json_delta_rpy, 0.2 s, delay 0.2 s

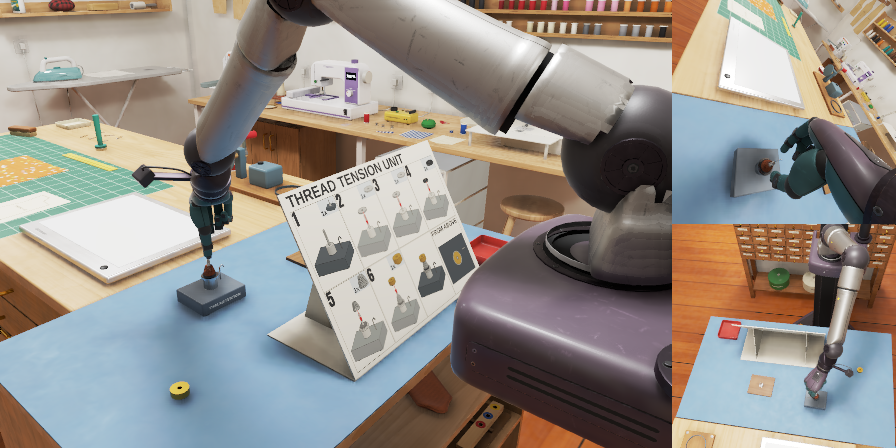R 724 2 116, -1 0 -100, 85 -53 -1, 18, tips 15 23 124, 15 70 125, 6 43 74, -10 40 66, -21 39 59. Base. Camera -49 541 546, 60 -70 -39, -76 -65 -1

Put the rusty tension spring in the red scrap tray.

{"arm": {"position": {"x": -0.9, "y": 0.0, "z": -8.9}}}
